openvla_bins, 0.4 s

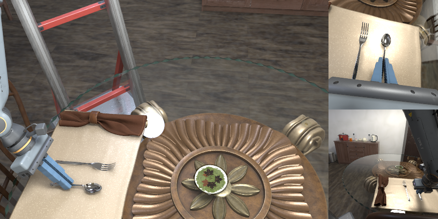R -291 220 939, 52 70 49, -16 64 -75, 7. Camera 1603, -4 -69 -73

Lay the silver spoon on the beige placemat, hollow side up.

128 128 128 130 128 128 66
